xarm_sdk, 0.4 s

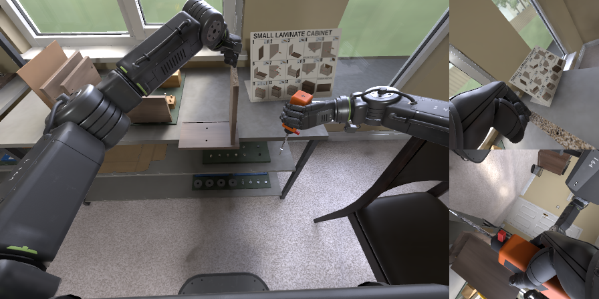R 531 -194 986, 76 56 -33, -62 78 -9, 25, tips 13 11 105, 17 55 106, 4 43 100, -11 41 96, -23 48 90. L 693 -52 1045, 18 -11 -98, -84 49 -21, 0, tips 18 -37 68, 14 -41 105, 5 -37 62, -8 -33 55, -19 -32 50. Base. Head -2 52. Camera 129 -5 1347, 61 -2 -79, -4 -100 0
right.set_servo_cartesian([531.4, -194.2, 986.4, -164.1, 69.9, -126.8])
right.set_gripper_position(268)
right.move_thumb(13.3, 11.3, 105.4)
right.move_index(17.0, 55.3, 106.4)
right.move_middle(4.1, 43.1, 99.8)
right.move_ring(-10.5, 41.1, 96.2)
right.move_little(-23.3, 48.4, 89.8)
left.set_servo_cartesian([693.1, -52.0, 1045.1, -167.8, 0.0, -120.3])
left.set_gripper_position(0)
left.move_thumb(18.1, -36.9, 67.6)
left.move_index(14.3, -40.9, 104.8)
left.move_middle(5.2, -36.6, 62.4)
left.move_ring(-8.3, -33.3, 55.5)
left.move_little(-18.9, -32.2, 49.8)
base.move(0.0, 0.0, 0.0)
head.move(-2.0, 52.0)

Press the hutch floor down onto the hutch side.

right.set_servo_cartesian([531.3, -194.2, 986.8, -164.0, 69.7, -126.8])
right.set_gripper_position(109)
right.move_thumb(9.9, 34.3, 103.4)
right.move_index(16.8, 39.5, 102.0)
right.move_middle(4.1, 32.0, 92.6)
right.move_ring(-8.2, 33.1, 91.5)
right.move_little(-20.8, 41.1, 87.0)
left.set_servo_cartesian([692.5, -51.3, 1019.8, -168.0, 0.0, -120.3])
left.move_thumb(18.0, -36.8, 67.6)
left.move_index(14.6, -39.6, 104.7)
left.move_middle(5.2, -36.6, 62.6)
left.move_ring(-8.6, -33.5, 55.9)
left.move_little(-18.6, -32.1, 50.2)
base.move(-0.1, 0.1, 0.0)
head.move(-2.1, 51.9)
